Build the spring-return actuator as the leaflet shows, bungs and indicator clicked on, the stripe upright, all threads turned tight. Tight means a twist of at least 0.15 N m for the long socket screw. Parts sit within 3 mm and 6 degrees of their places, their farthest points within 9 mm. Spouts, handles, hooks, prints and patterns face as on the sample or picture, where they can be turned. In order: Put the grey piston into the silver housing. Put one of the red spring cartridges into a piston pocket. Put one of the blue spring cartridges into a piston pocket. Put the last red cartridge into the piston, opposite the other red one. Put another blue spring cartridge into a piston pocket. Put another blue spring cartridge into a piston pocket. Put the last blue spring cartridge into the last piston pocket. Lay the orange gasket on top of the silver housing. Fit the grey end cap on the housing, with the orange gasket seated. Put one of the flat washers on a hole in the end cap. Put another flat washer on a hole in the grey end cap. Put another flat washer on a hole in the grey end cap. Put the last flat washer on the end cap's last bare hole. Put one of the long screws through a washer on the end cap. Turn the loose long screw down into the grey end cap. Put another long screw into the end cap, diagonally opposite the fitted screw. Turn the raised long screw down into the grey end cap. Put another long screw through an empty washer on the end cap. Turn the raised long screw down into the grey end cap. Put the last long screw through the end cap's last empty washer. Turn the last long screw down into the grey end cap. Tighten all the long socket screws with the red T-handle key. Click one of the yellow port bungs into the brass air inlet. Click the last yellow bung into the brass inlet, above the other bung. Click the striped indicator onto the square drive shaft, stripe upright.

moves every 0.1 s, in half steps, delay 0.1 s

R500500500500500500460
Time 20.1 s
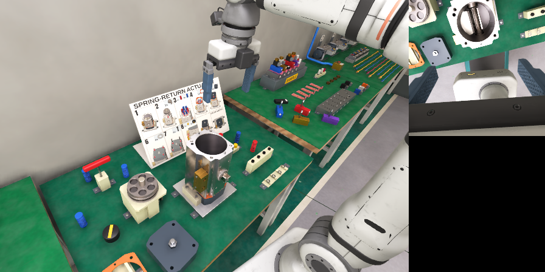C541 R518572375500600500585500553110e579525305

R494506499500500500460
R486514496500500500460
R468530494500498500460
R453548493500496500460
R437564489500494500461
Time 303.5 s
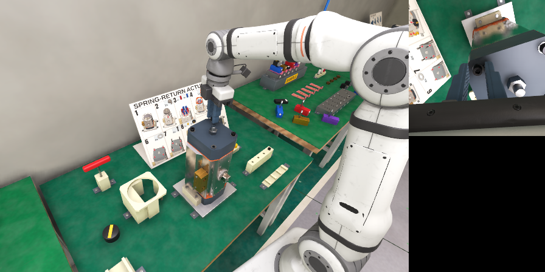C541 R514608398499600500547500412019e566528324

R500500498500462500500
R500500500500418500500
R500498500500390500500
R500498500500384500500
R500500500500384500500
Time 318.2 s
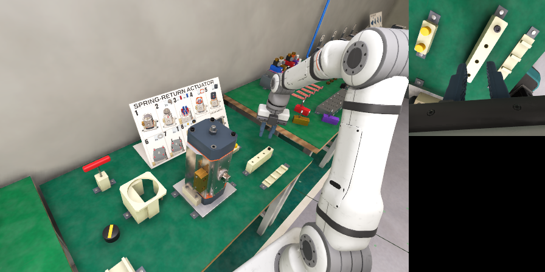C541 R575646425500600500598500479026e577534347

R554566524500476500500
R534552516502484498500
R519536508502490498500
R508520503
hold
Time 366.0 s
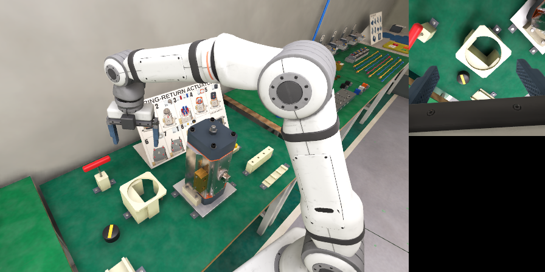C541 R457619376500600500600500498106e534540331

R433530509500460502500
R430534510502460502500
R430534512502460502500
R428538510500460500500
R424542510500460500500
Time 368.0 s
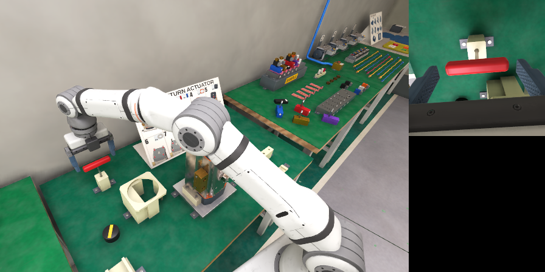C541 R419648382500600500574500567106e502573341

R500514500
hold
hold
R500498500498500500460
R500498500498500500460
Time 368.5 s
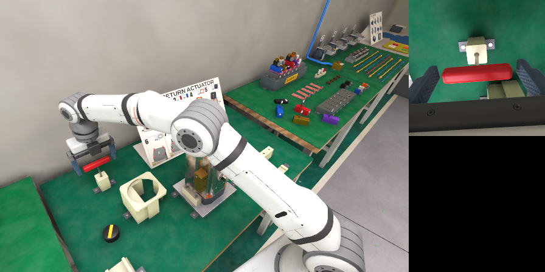C541 R419652382500600500574500567106e502574342

R500500500500500500460
R500500498500500500460
R500500498500500500460
R500500500500500500490
R500492500500500500490
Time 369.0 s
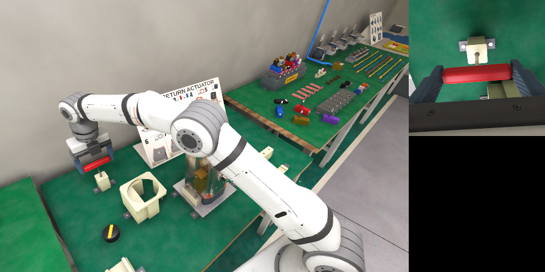C541 R419652382500600500574500567089e501574342

R500478500500500500490
R500458500
R502440500
R502430500
R502426500
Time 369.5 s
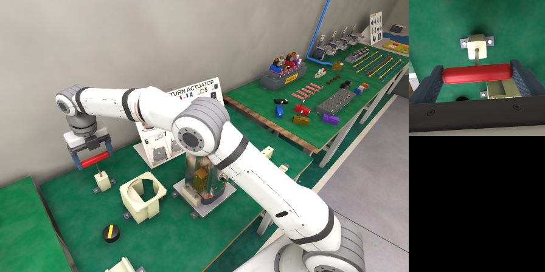C541 R419645382500600500574500567089e502572342

R512422499
R534420500
R558418502
R574420502
R582424503
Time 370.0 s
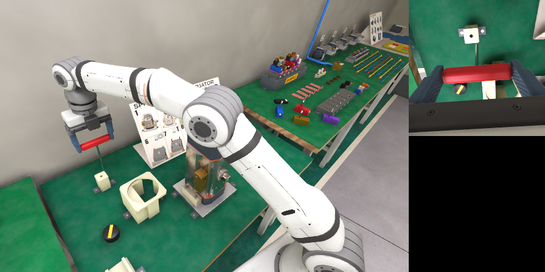C541 R426625382499600500574500567089e509563340

R586426502
R588428502
R588430502
R590432504
R590432502
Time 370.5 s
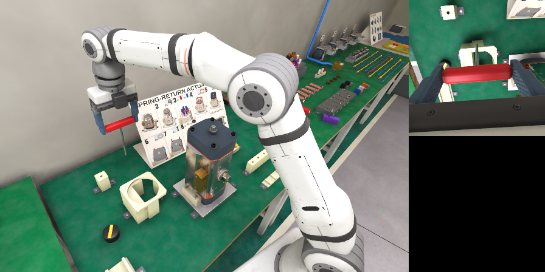C541 R447607382499600500574501567089e528545335

R590432502
R590430502
R590430504
R590432504
R590434502
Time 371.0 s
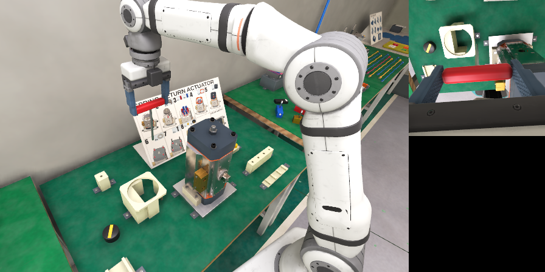C541 R470589383499600500574501567089e546534329

R590436502
R588442502
R580456503
R560476503
R540496500
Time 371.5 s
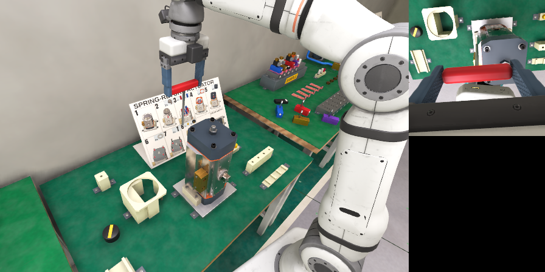C541 R493574383499600500574501567089e561528321

R520508500
hold
hold
hold
R498506500
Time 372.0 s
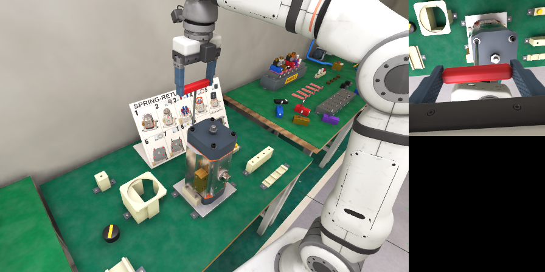C541 R498574384500600500574500567089e564527319

R498512502
R500512502
hold
hold
hold
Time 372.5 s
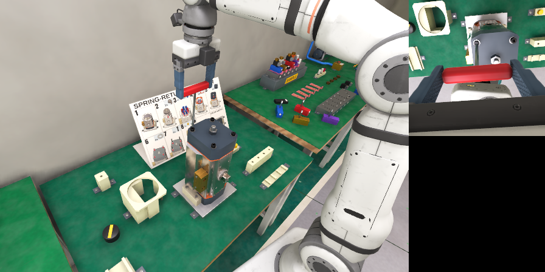C541 R498576384500600500574500567089e564527319

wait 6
R500498500
hold
R500496500
hold
hold
hold
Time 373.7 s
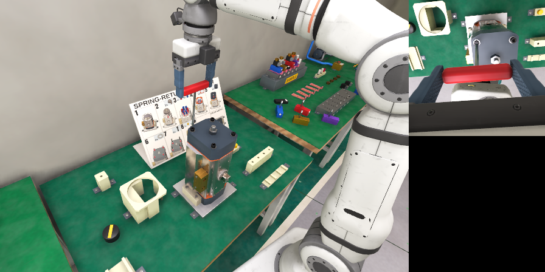C541 R498576384500600500574500567089e564527319

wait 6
R500500500
R500502500
R500504498
R500504498
R500502500
R500502500
R500504500
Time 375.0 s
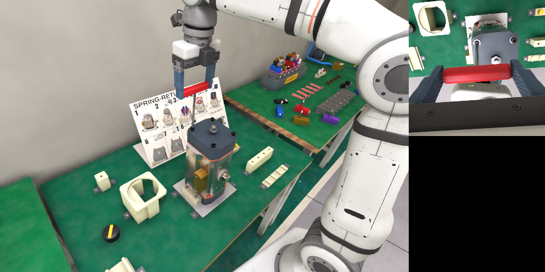C541 R498577384500600500574500567089e564527319

hold
R500502500
R500502500
R500504500
R500504500
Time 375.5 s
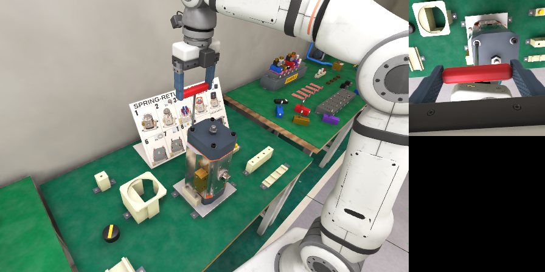C541 R498578384500600500574500567089e564527319

hold
R500502500
R500504500
R500504500
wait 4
R500500500
hold
hold
hold
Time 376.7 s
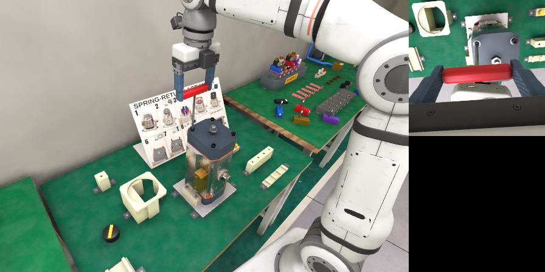C541 R498578384500600500574500567089e564527319

hold
hold
R500502500
hold
R500504500
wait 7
R500502500
hold
R500504500
R500504502
hold
R498504502
hold
R500502500
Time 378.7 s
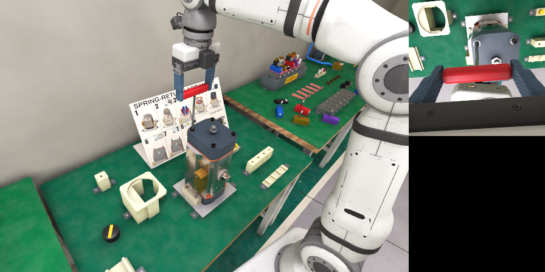C541 R498578384500600500574500567089e564527319

hold
R500504500
hold
hold
R498504500
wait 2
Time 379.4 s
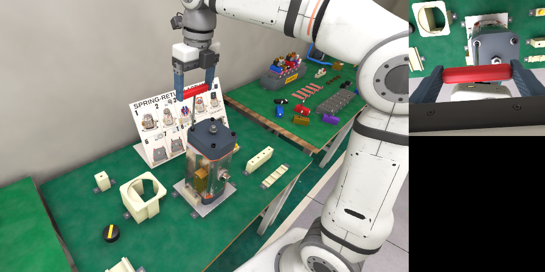C541 R498578384500600500574500567089e564527319

R500502500
hold
R500504500
hold
R502504502
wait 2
R500504500
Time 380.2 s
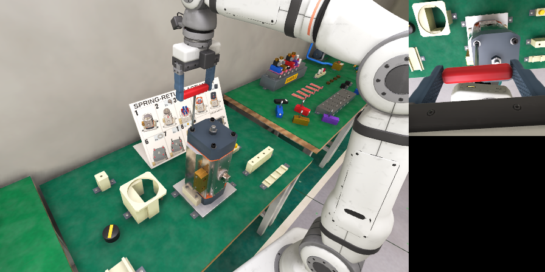C541 R498578384499600500574501567089e565527319

hold
R500502500
hold
R500504500
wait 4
R500498500500500500500
R500496498502500500500
hold
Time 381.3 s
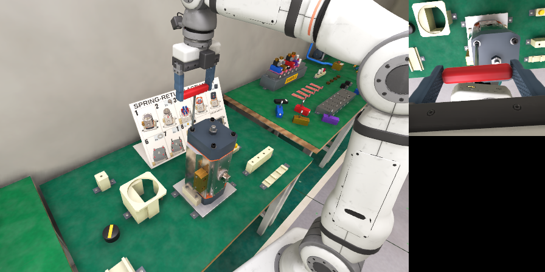C541 R498578384500600500574500567089e565527319

R502494498502500502500
R502496500502500502500
hold
R500498498
hold
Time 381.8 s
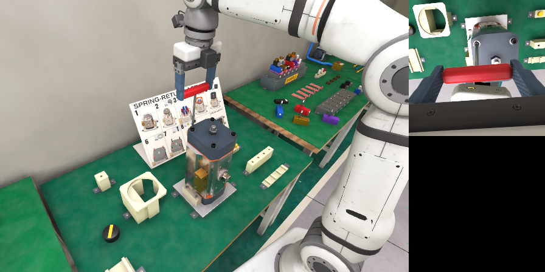C541 R498577383498600502574500567089e566527318

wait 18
R502500500
hold
hold
hold
hold
hold
hold
hold
R500500500
R500502500
R500504500
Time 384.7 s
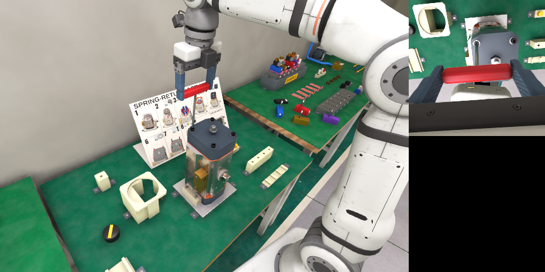C541 R498577383498600502574500567089e566527318

R500506500
R500504500
R500504500
R500506500
hold
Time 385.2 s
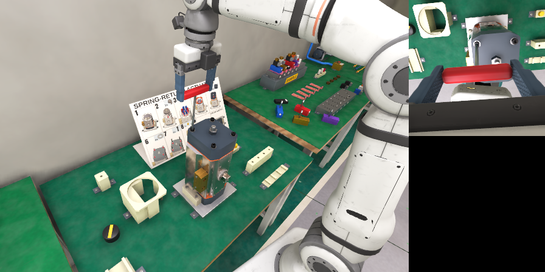C541 R498578383498600501574500567089e566527318

R500500500
hold
hold
R500500500
hold
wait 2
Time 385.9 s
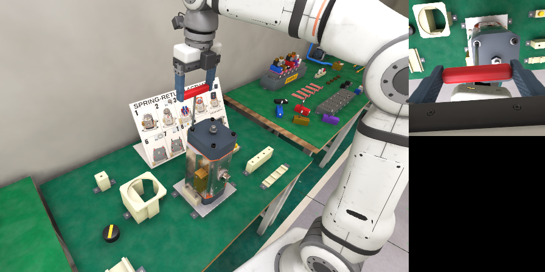C541 R498578383498600502574500567089e566527318

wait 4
R500502500
hold
R500504500
R500504500500504500500
R500504500500510500500
R500504500500516500500
R500502500500518500500
R500504500500518500500
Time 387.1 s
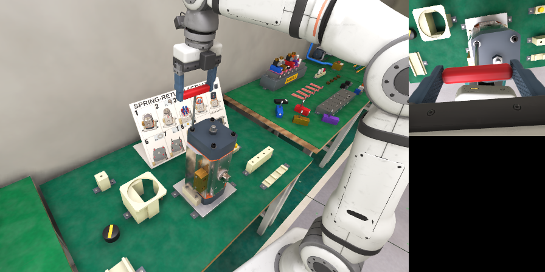C541 R498578383498600502579500561089e566527318

R500504500500518500500
R500504500500518500500
R500504502498516500500
R500504502498516500500
R500504500500518500500
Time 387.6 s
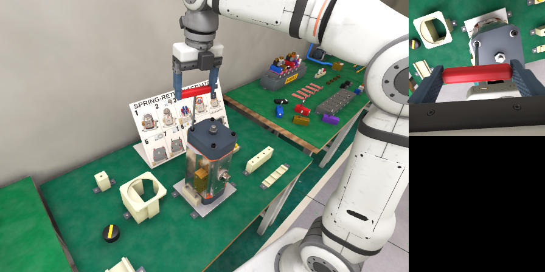C541 R498578383498600501587501549089e566527318

R500502500500518500500
R500504500500518500500
R498504500500518498500
R498504500500518498500
R502502500500518500500
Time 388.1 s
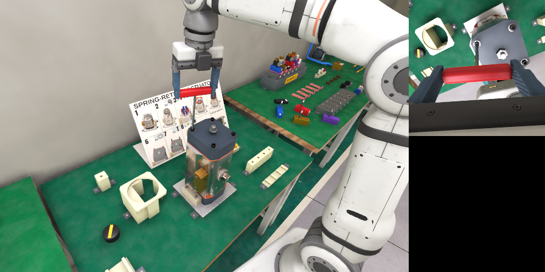C541 R498578383499600502594500535089e566527318

R500504500500518500500
R500502500500518500500
R502500500500516500500
R502500500500516500500
R502502500500518500500
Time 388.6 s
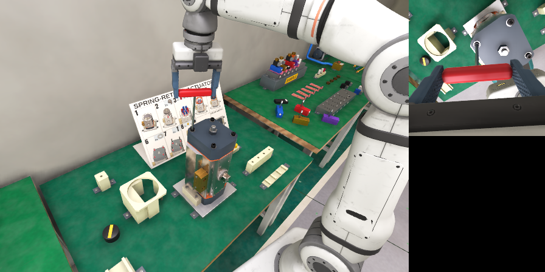C541 R498579383499600502598501521089e566527318

R500500500500494498500
R500498500
R500498500
hold
hold
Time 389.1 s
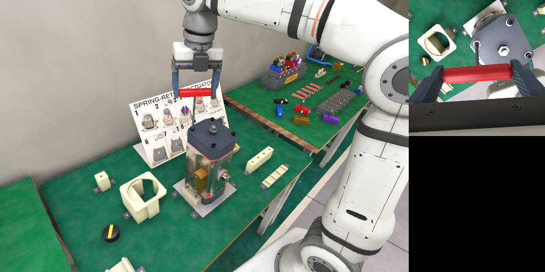C541 R498579383499600502598500522089e566527318

hold
R500502500
R500504500
R500506500
R500506500
hold
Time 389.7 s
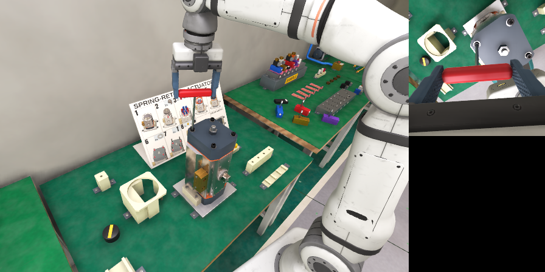C541 R498579383499600502598500522089e566527318

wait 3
R500504500
hold
hold
R500506500
hold
R500508500
hold
R500508500500508500500
R500508502498522500500
R502508502498532500500
R502508502498536500500
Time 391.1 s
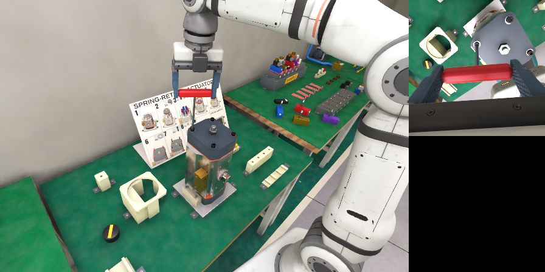C541 R498579383499600502599501513089e566527318

R500508500500536498500
R500508500500538498500
R500500500500492500500
hold
hold
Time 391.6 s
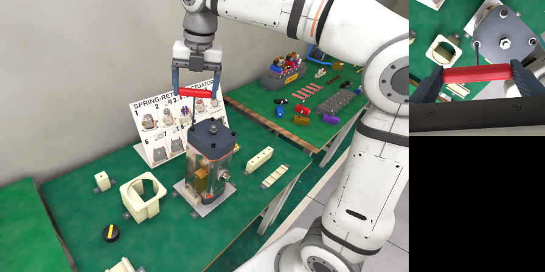C541 R498579383499600501600501500089e565527318

hold
hold
R500492500500496500500
R500484500500490500500
R506478505500484500500
R511478509500478500500
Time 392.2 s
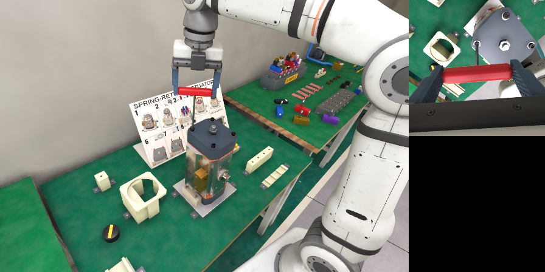C541 R498578383499600502600501505089e566527318

R518484520498472500500
R521492525498468500500
R525498525500466500500
R526500523500466500500
R524500523500466498500
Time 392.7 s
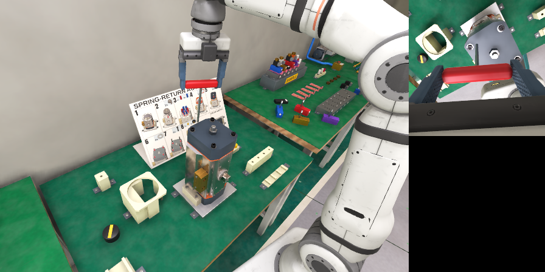C541 R503575388499600500596501529089e566527319

R523502525500464498500
R523502525500464498500
R528498523500466500500
R527498525500472500500
R526500523500476500500
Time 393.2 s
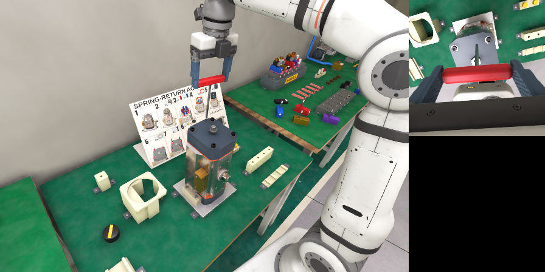C541 R508575393499600500584500554089e566527321

R520504518500484500500
R515506514500490500500
R507506509
R502502502
hold
